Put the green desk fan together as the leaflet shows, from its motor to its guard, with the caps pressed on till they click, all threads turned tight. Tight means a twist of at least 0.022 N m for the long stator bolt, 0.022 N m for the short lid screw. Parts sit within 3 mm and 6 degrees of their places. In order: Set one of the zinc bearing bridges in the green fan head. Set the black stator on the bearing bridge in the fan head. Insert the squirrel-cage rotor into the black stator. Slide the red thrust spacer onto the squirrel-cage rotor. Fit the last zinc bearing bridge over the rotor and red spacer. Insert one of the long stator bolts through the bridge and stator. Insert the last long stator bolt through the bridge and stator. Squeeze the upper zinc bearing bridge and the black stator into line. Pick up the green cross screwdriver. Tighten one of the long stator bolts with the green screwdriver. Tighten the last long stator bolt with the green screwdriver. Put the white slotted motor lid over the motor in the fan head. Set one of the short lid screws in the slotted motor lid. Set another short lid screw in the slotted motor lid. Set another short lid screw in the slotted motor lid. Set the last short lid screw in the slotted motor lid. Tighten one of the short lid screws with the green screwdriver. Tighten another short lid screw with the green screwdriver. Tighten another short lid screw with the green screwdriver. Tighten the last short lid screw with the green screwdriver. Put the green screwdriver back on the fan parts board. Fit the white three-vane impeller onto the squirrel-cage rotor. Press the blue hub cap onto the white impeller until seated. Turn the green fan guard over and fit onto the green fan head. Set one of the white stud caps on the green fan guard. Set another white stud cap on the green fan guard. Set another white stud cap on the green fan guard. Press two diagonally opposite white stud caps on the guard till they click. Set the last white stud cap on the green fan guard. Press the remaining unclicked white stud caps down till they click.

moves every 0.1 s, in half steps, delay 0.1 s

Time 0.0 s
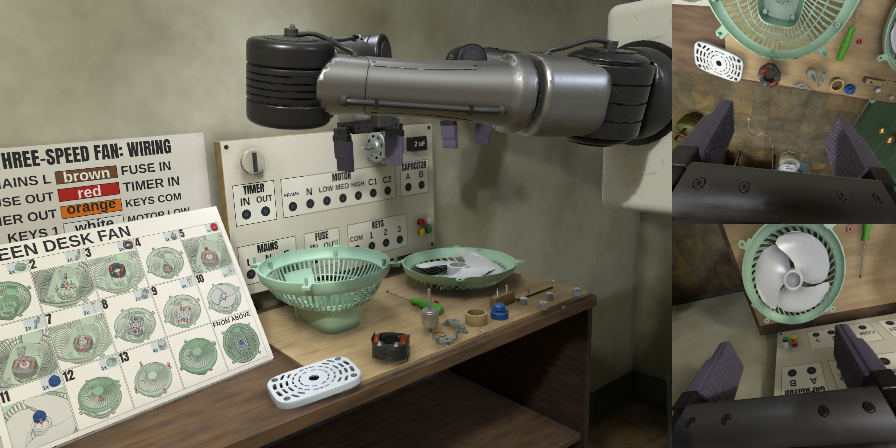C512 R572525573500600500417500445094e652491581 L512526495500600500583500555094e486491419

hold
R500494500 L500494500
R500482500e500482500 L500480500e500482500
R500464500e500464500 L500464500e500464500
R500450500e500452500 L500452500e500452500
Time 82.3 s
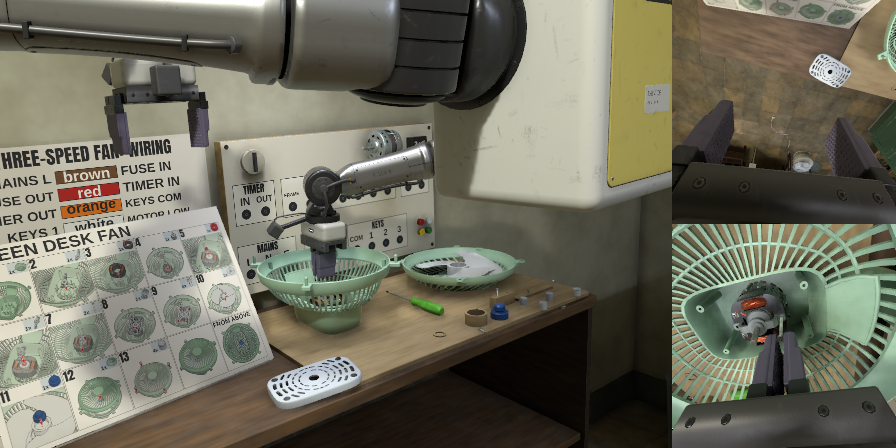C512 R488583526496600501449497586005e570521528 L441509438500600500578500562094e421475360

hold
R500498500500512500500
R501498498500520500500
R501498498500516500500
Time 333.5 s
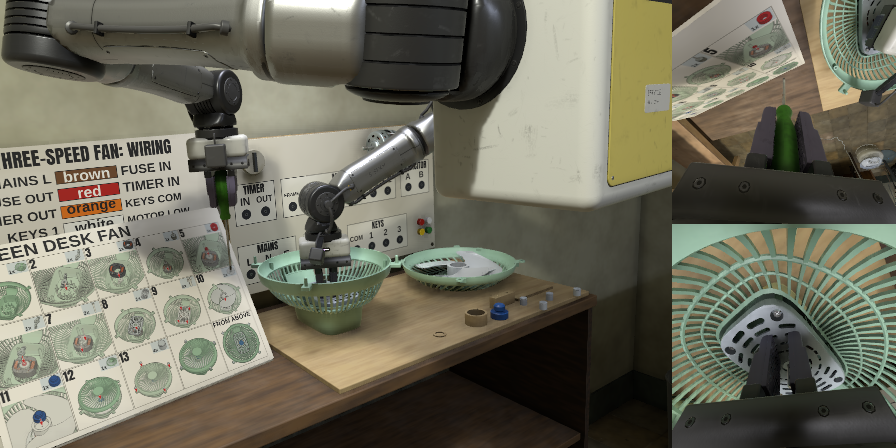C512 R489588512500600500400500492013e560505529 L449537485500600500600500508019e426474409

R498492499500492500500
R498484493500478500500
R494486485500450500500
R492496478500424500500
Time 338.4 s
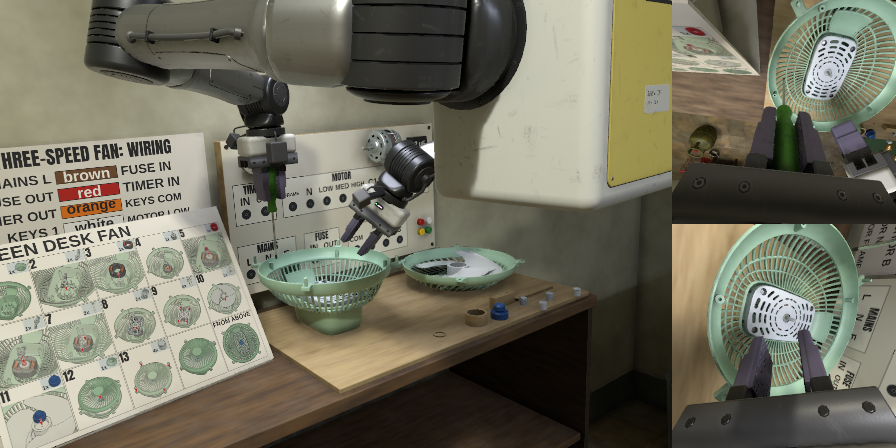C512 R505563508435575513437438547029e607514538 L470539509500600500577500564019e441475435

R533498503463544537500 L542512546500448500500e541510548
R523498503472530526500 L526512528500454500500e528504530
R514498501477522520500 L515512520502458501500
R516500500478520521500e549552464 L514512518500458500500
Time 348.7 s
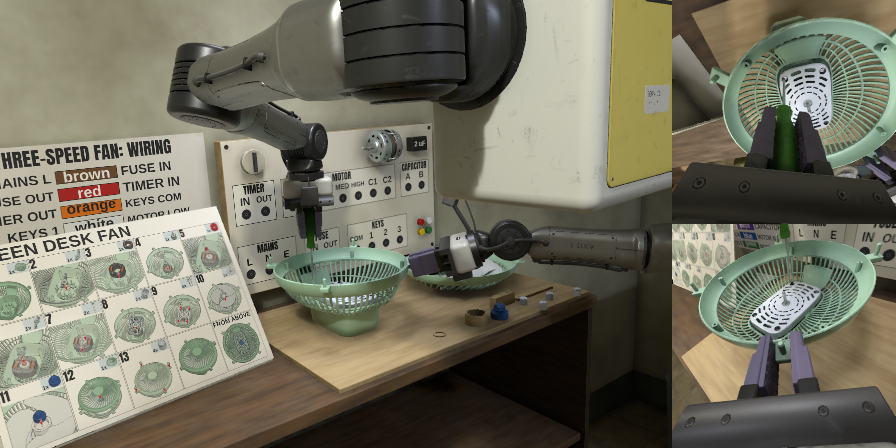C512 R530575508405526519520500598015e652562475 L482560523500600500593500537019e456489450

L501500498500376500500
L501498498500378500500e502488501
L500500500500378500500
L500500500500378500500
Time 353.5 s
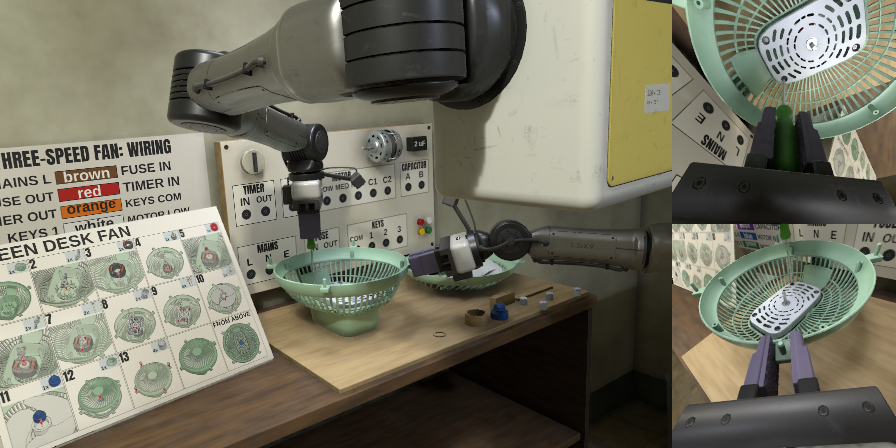C512 R530575508405526519520500598015e652562475 L482561523499600500518500402019e455492449

L500498500500376500500
L500498500500376500500e502492501
L500500500501378498500
L500500500501378498500e500496503
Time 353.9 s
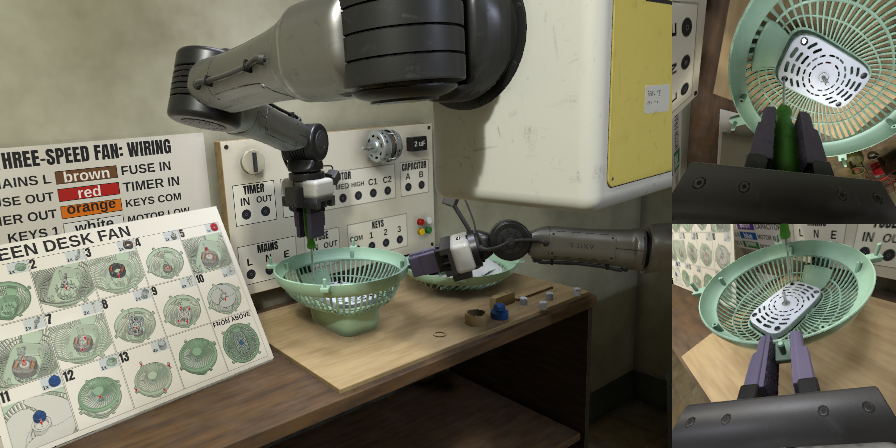C512 R530575508405526519520500598015e652562475 L482561523500600500588500452019e455490449

L500502500500378500500
L500500500500378500500e502494501
L500500500500378500500
L500500500500378500500e503490502
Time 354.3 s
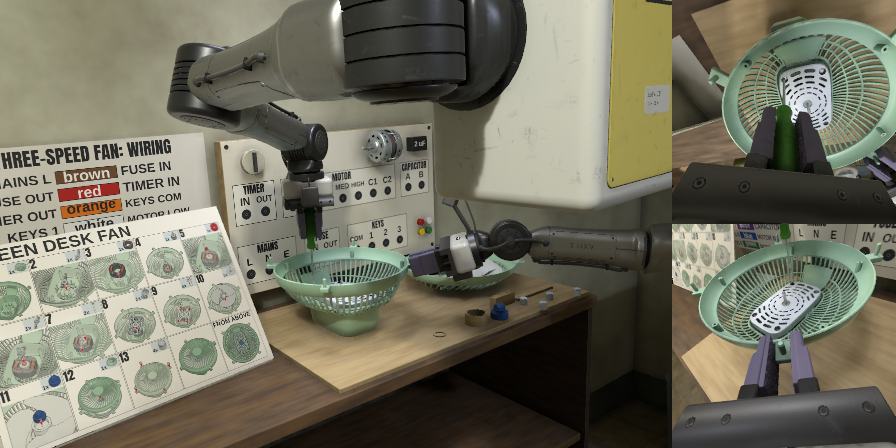C512 R530575508405526519520500598015e652562475 L482561523500600500593500538019e456490450

L500500500500378500500
L500498500500378500500e502492501
L498500499501376498500
L500500497501376498500e499492502
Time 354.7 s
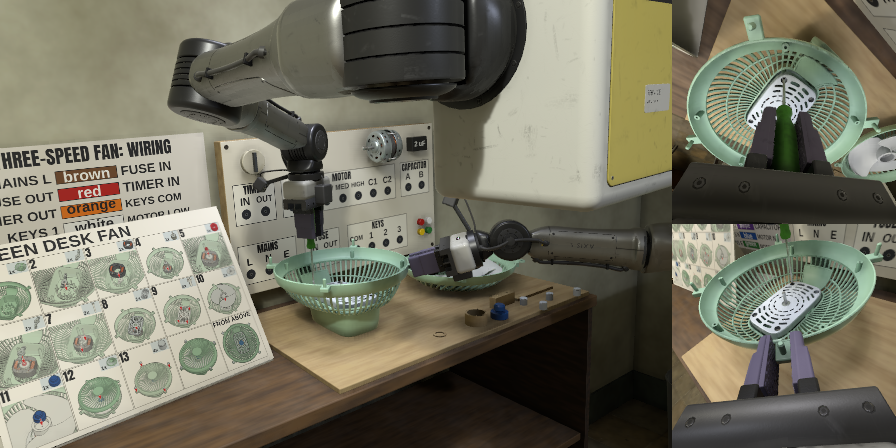C512 R530575508405526519520500598015e652562475 L482561523500600500529500596019e456488450

L501500498500378500500
L502498501500378500500e505488504
L500500500500386500500
L498504499500426500500
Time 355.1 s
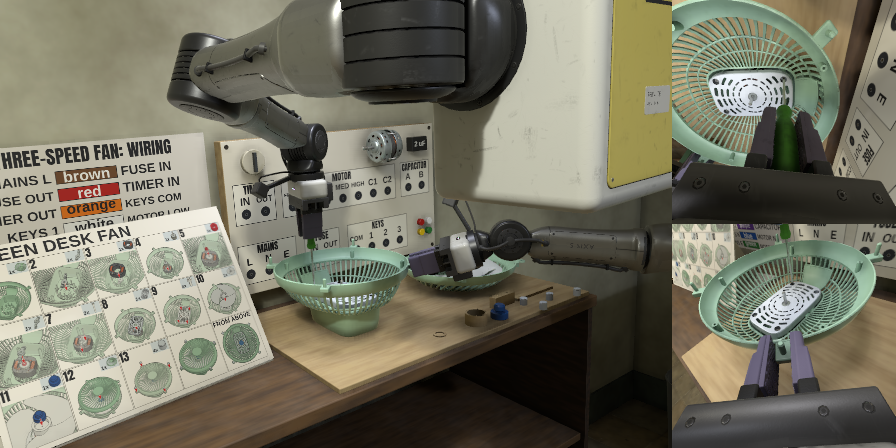C512 R530575508405526519520500598015e652562475 L482561523500600500446500584019e456486450

L500508497500480500500
L500506500500544500500e502502501
L500504500500594500500
L500504500500620500500
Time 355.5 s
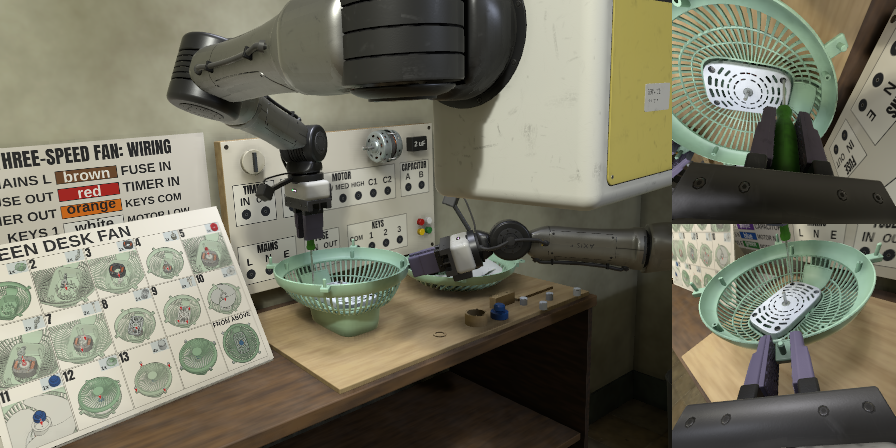C512 R530575508405526519520500598015e652562475 L482561523500600500465500594019e456487450

L501504498500626500500e497512498
L501504498500626500500
L500504500499626502500e502506501
L500502500499626502500
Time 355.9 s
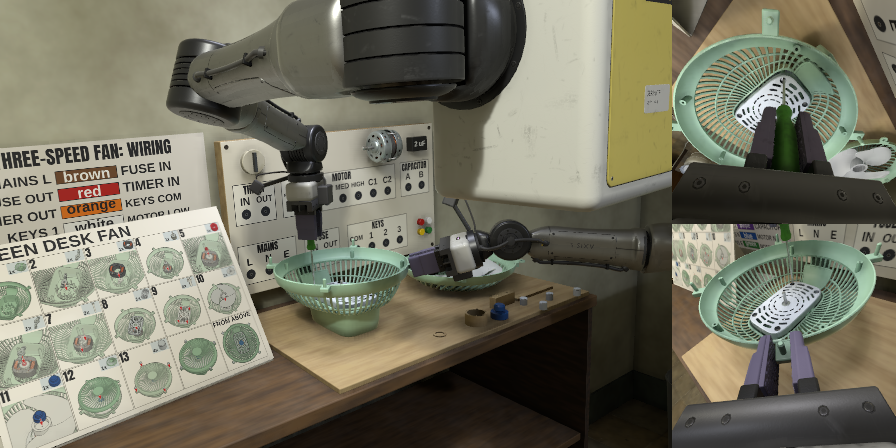C512 R530575508405526519520500598015e652562475 L482561523500600501551499586019e456489450

L500502500499626502500e502508501
L500502497500624500500
L498502499499624502500e502502501
L500502500499624502500
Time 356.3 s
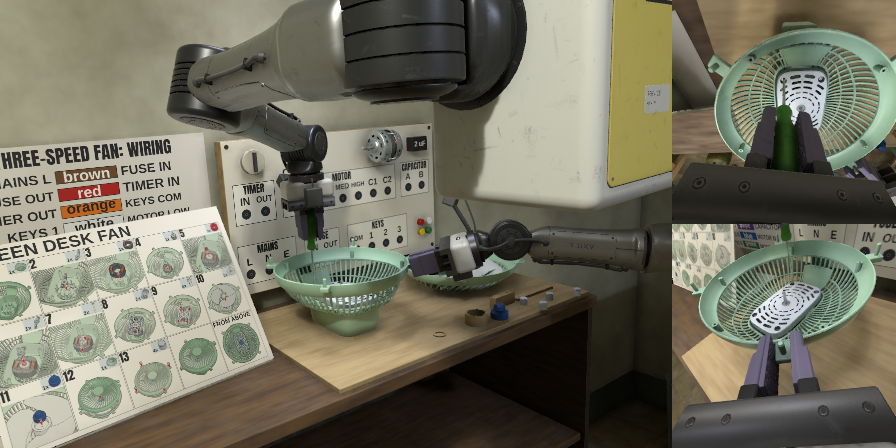C512 R530575508405526519520500598015e652562475 L482561523501600501599499514019e455490449

L500502500499624502500
L500502497500624503500e498506499
L500502497502624501500
L498502499500624503500e500502500
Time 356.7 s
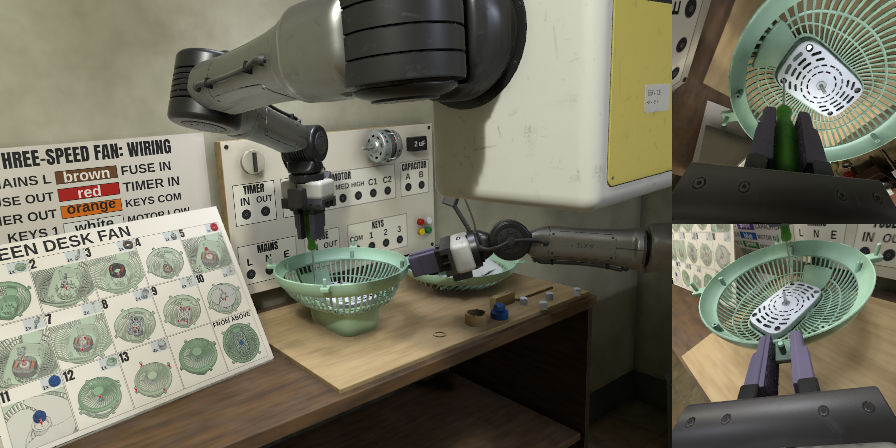C512 R530575508405526519520500598015e652562475 L483561523501600501573500431019e455492449

L498502499500624503500
L497502500500624503500e502498501
L497502500502624501500
L497502500502622501500
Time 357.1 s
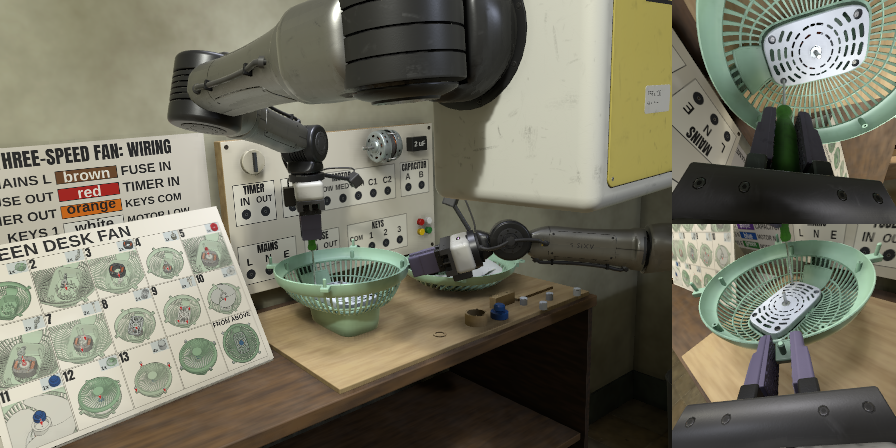C512 R530575508405526519520500598015e652562475 L483561523501600500492500400019e455492449

L498502499502622501500e498502499
L498502499502624501500
L497502500502624501500e500498500
L499502502502624501500
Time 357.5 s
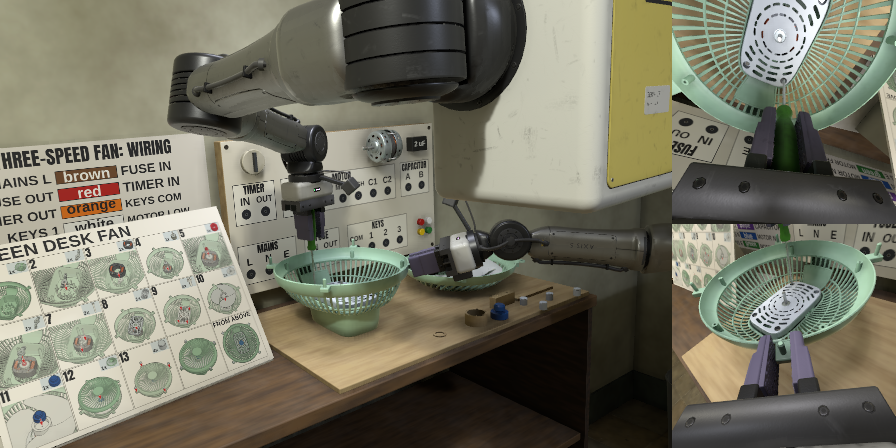C512 R530575508405526519520500598015e652562475 L482561522501600499418500443019e455493449

L499502502502616501500
L500502500502574501500
L500502500502530501500
hold
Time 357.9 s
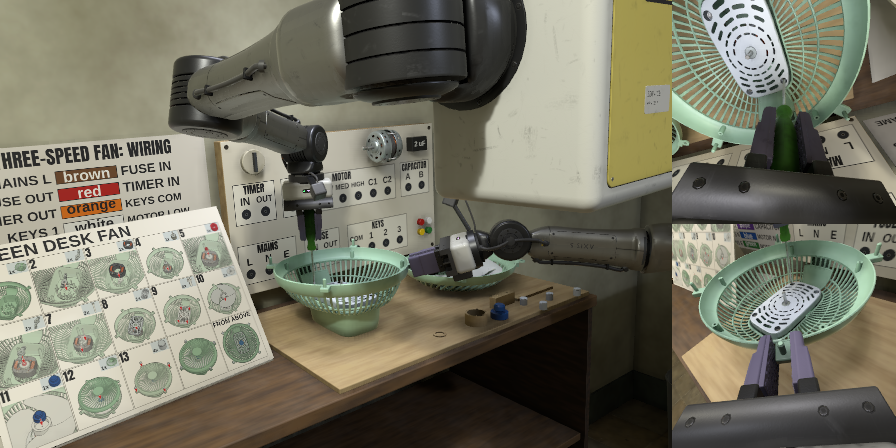C512 R530575508405526519520500598015e652562475 L482562523500600499400500496019e455494449

hold
L499498502503492500500e497494498
L500496500503480500500
L500496500502442501500
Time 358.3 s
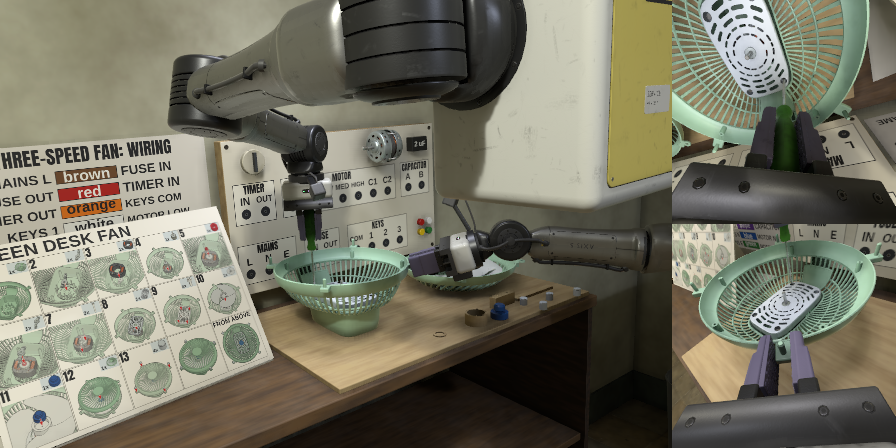C512 R530575508405526519520500598015e652562475 L482561523500600500401500490019e455493449

L500498500500402500500e500492500
L502500501500382500500
L502498501500378500500
L500500500500378500500e503496505
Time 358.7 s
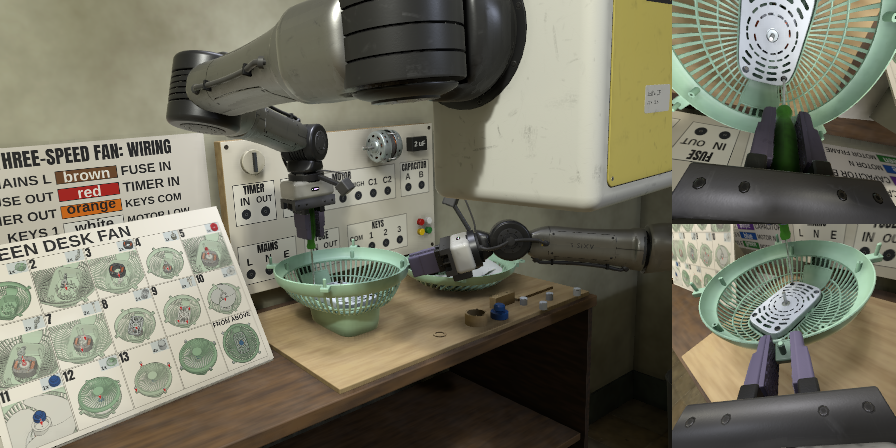C512 R530575508405526519520500598015e652562475 L483561523500600500436500423019e455492449

L500500500500378500500
L500500500500378500500
L500500500500376500500e502494501
L500500500500376500500
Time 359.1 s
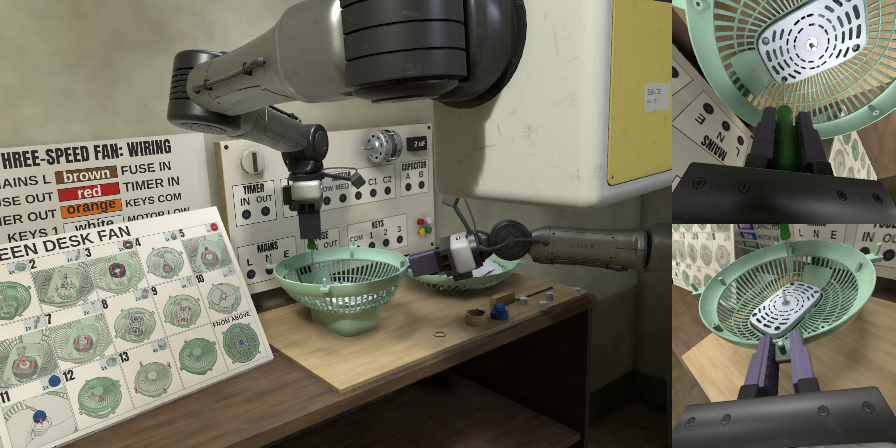C512 R530575508405526519520500598015e652562475 L482561523500600500519500402019e455491449

L500500500500378500500
L500500500498378499500e502498501
L500498500500378500500
L502498501500378500500e503488502
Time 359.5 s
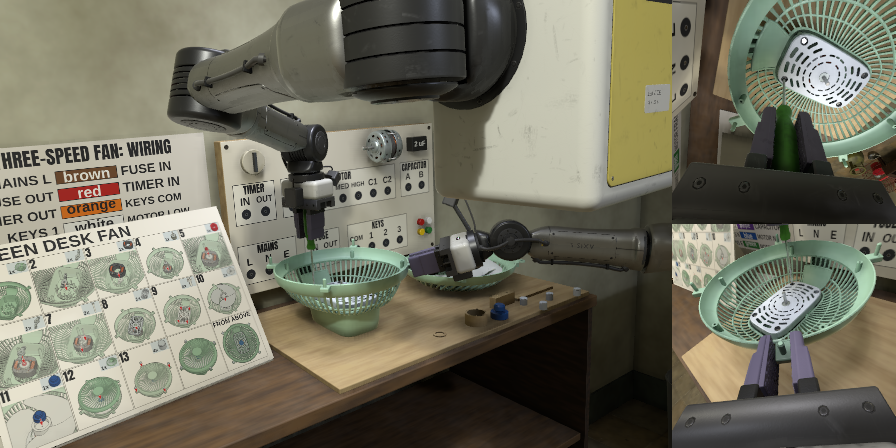C512 R530575508405526519520500598015e652562475 L482561523500600500588500452019e455491450

L500500500500378500500
L499500502500378500500
L500502500500378500500e502496501
L500500500501376498500
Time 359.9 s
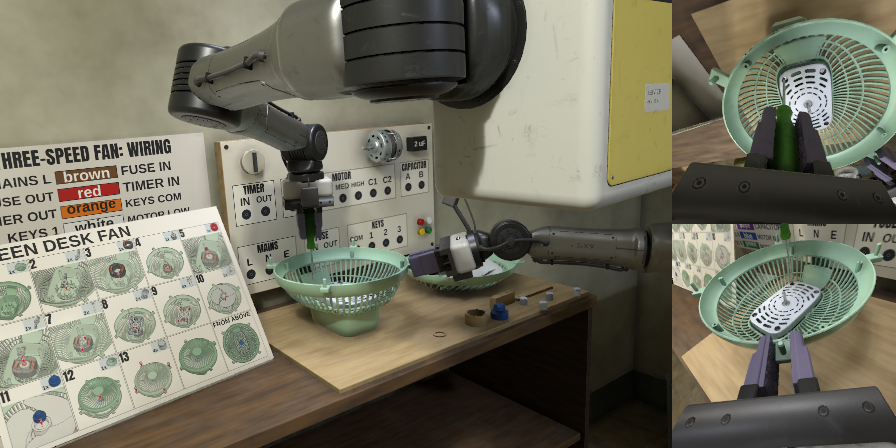C512 R530575508405526519520500598015e652562475 L482561523500600500593500538019e456490450

L500500500500378500500e502492501
L500500497500378500500
L501498498500378500500e500490500
L498498499500378500500
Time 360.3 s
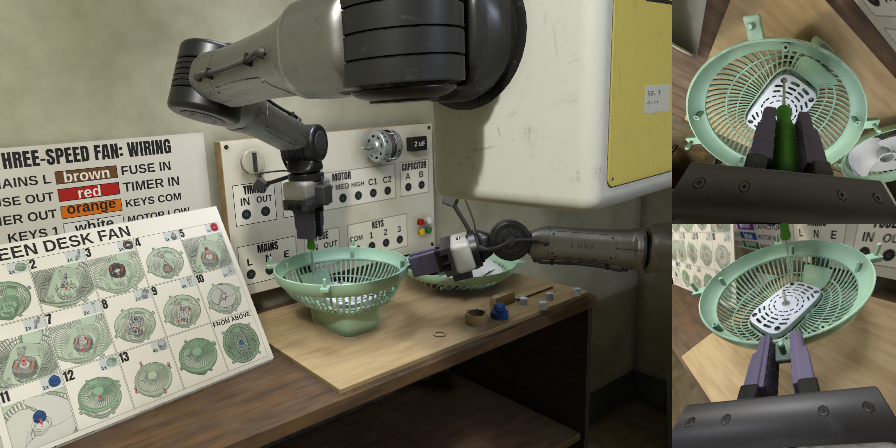C512 R530575508405526519520500598015e652562475 L482561523500600500530500596019e456488450

L500500500500378500500e503488502
L501502498500376500500
L501500498500384500500
L500504500500426500500
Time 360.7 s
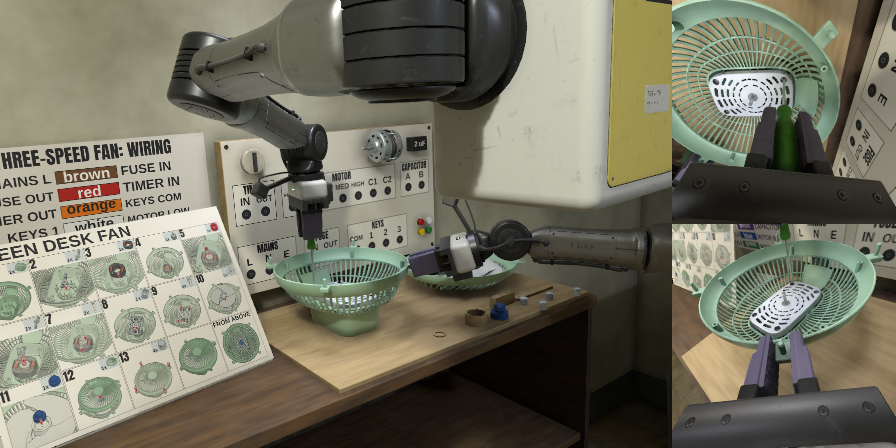C512 R530575508405526519520500598015e652562475 L482561523500600500446500584019e456487450

L500506500500480500500
L500506500500546500500e502502501
L500504500500594500500
L500504500500620500500
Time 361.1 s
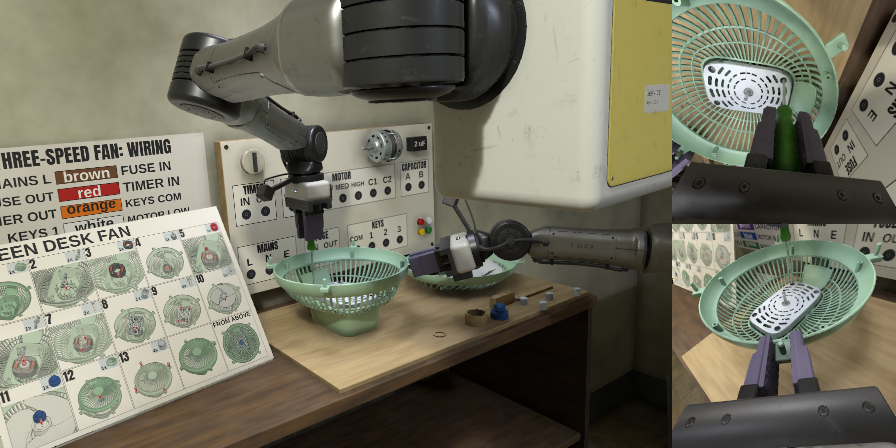C512 R530575508405526519520500598015e652562475 L482562523500600500465500594019e456487451

L500504500500624500500e498510499
L500504500500626500500
L500504500500626500500e500508500
L498504499500626500500
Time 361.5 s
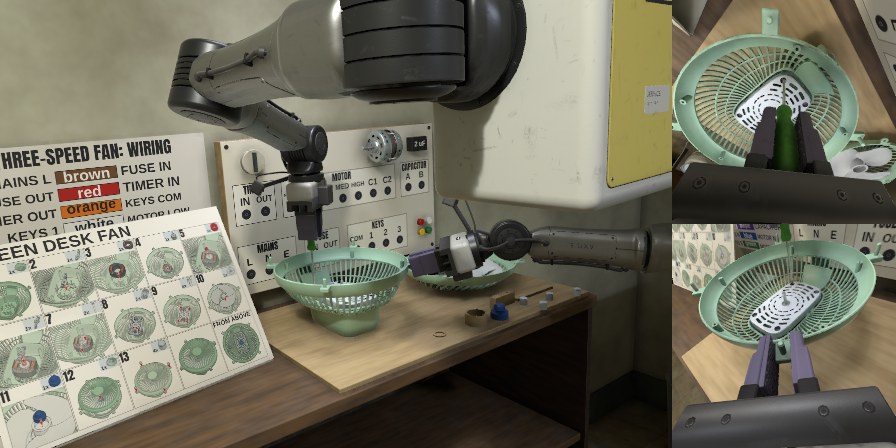C512 R530575508405526519520500598015e652562475 L482562523500600500551500586019e456489450

L498504499500626500500e500502500
L500502500502626501500
L500502500500626503500
L500502500500626503500
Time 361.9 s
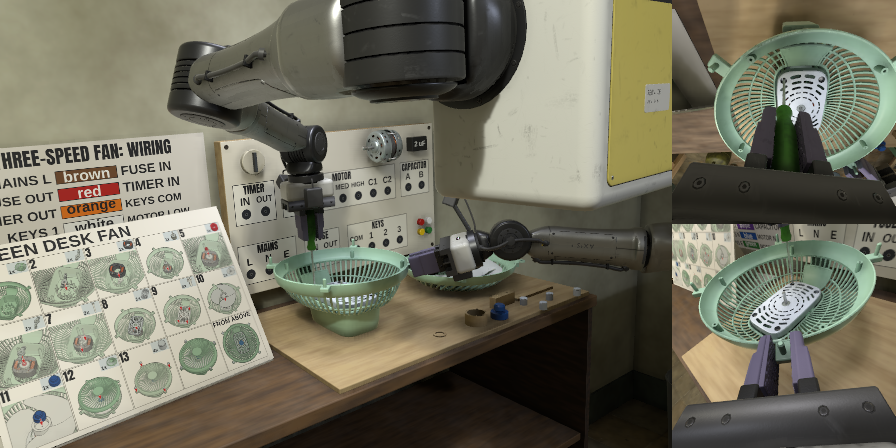C512 R530575508405526519520500598015e652562475 L482562523500600500599500514019e456490450

L498502499500624500500e498504499
L498502499500624500500
L498502499500624503500
L500502500500624503500e500502497
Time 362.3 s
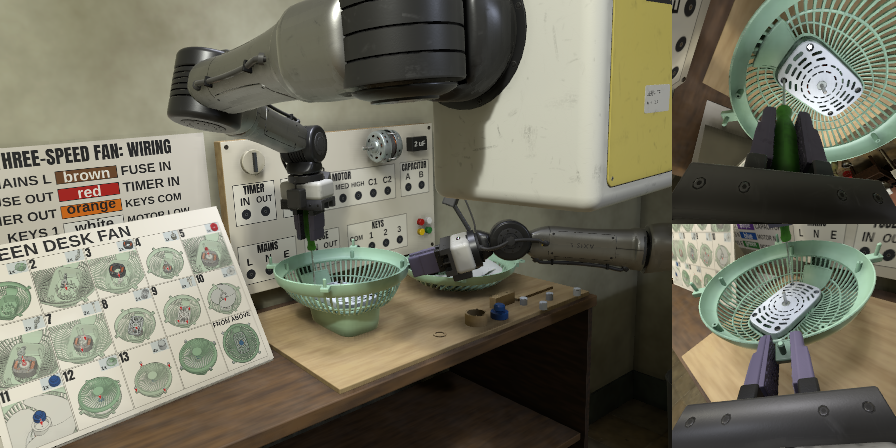C512 R530575508405526519520500598015e652562475 L483562523501600500573500432019e455492449

L498502499502624501500
L498502499502624501500e498498499
L498502499502624501500
L500502500500624503500
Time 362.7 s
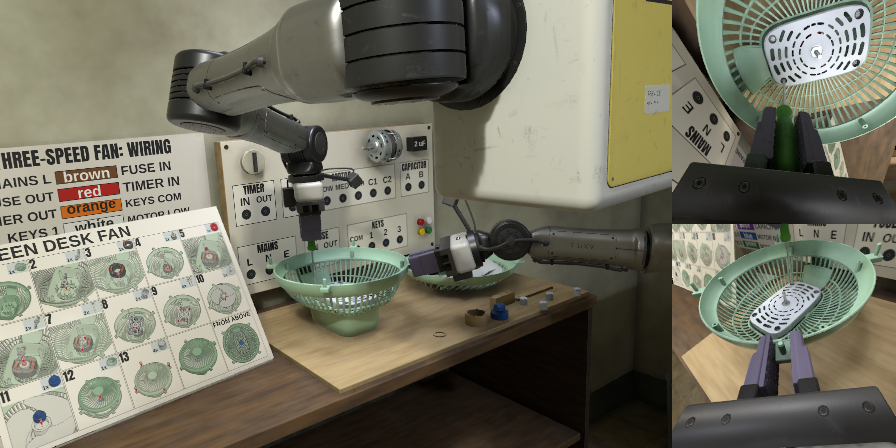C512 R530575508405526519520500598015e652562475 L483562523501600500492500400019e455492449

L500502500500624503500e502504501
L497502500502624501500
L497502500502624501500e498500499
L497502500502624501500
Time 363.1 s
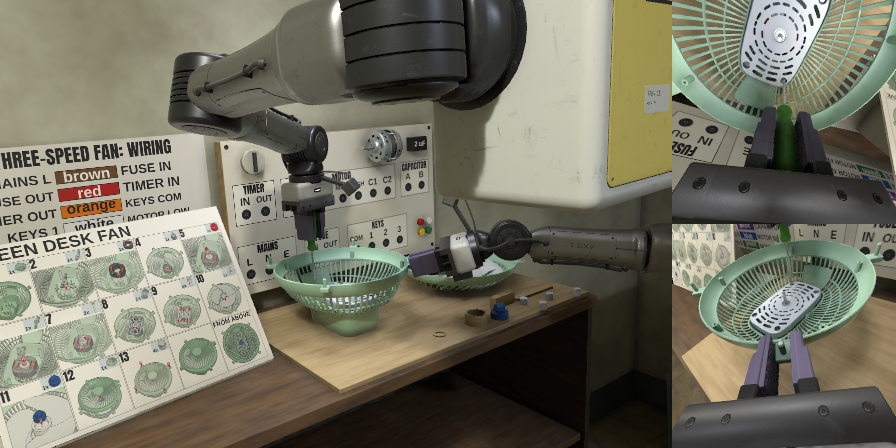C512 R530575508405526519520500598015e652562475 L482562523501600500417500444019e455493449

L499502502502616501500
L499502502502574501500
L500502500502528501500
hold
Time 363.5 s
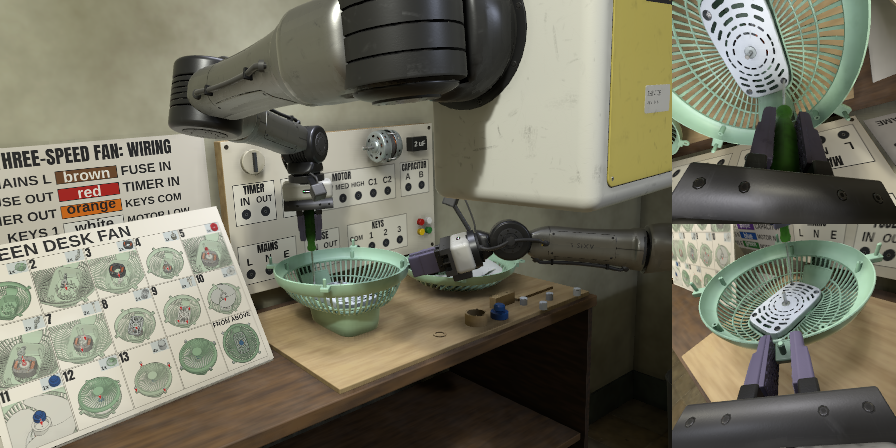C512 R530575508405526519520500598015e652562475 L482562523500600500400500496019e455494449

hold
L499498502500494500500e502490501
L499494502500480500500
L500494500502442501500
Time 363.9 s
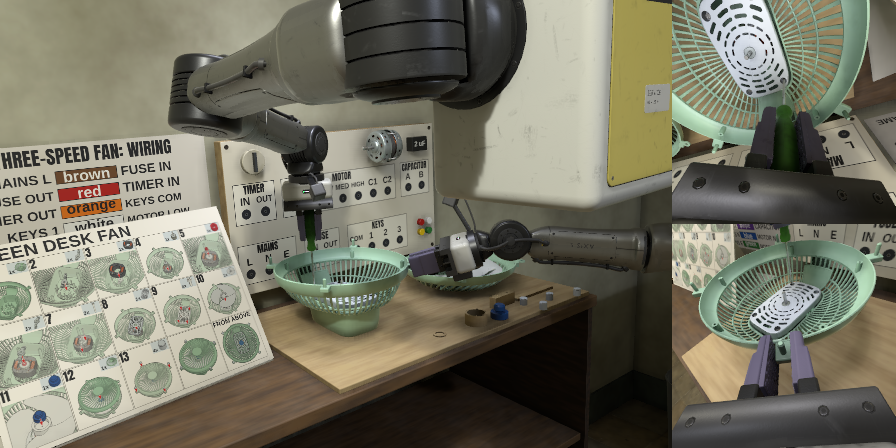C512 R530575508405526519520500598015e652562475 L482561523500600500401500490019e455492449

L501498498500404500500
L500500500500384500500e500498500
L502500501500380500500
L502498501500380500500e502492501
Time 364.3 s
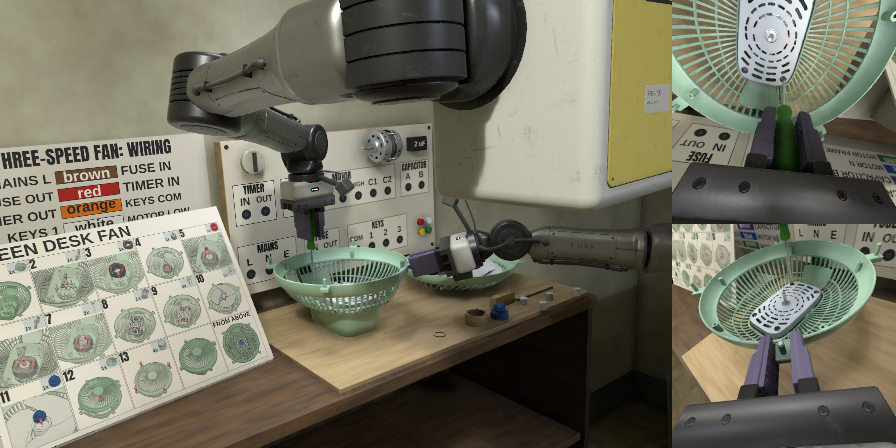C512 R530575508405526519520500598015e652562475 L482561523500600500435500424019e455492449

L501500498500378500500
L500500500500378500500
L500500500500380500500e502494501
L499500502500380500500
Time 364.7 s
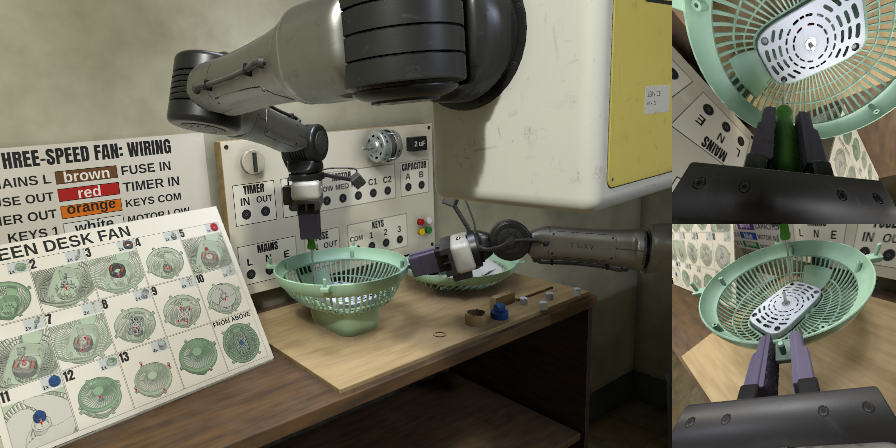C512 R530575508405526519520500598015e652562475 L482561523500600500517500401019e455491449

L500500500500380500500
L500500500500378500500e502492501
L500498500500378500500
L499498502500380500500
